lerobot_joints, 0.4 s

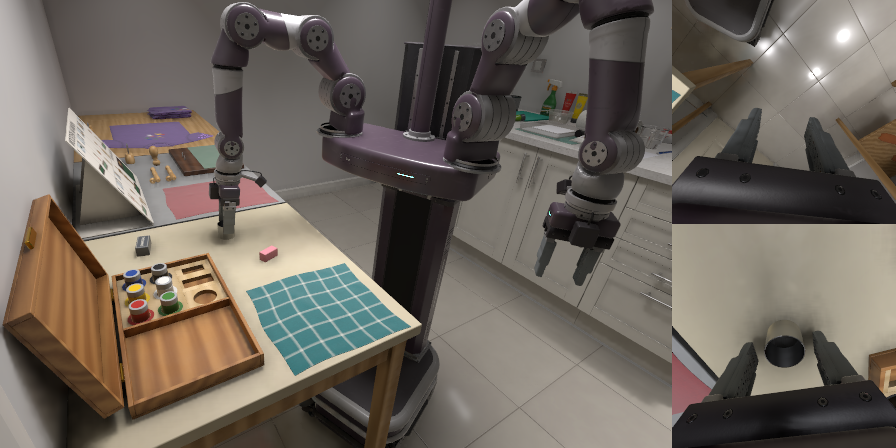R joints 30 36 36 104 -1 -3 1, 348 -355 41, 10 -6 -99, 50 87 0, 68. L joints 56 12 30 119 0 20 -40, 218 426 170, -1 0 -100, -29 96 0, 54. Torso joints 764. Base. Camera 909 404 532, -73 -50 -47, -59 80 6
{"right_j1.pos": 30.1, "right_j2.pos": 35.9, "right_j3.pos": 36.3, "right_j4.pos": 104.2, "right_j5.pos": -1.4, "right_j6.pos": -3.0, "right_j7.pos": 1.1, "right_grip.pos": 72, "left_j1.pos": 56.5, "left_j2.pos": 11.6, "left_j3.pos": 30.4, "left_j4.pos": 118.7, "left_j5.pos": -0.1, "left_j6.pos": 19.7, "left_j7.pos": -39.7, "left_grip.pos": 57, "t1.pos": 763.7, "forward.pos": 0.0, "left.pos": 0.0, "turn_left.pos": 0.0}

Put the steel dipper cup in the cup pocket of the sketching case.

{"right_j1.pos": 30.1, "right_j2.pos": 36.4, "right_j3.pos": 36.6, "right_j4.pos": 103.7, "right_j5.pos": -0.5, "right_j6.pos": -3.3, "right_j7.pos": 0.4, "right_grip.pos": 43, "left_j1.pos": 56.5, "left_j2.pos": 11.6, "left_j3.pos": 30.4, "left_j4.pos": 118.7, "left_j5.pos": -0.2, "left_j6.pos": 19.7, "left_j7.pos": -39.6, "left_grip.pos": 57, "t1.pos": 763.7, "forward.pos": 0.0, "left.pos": 0.0, "turn_left.pos": 0.0}
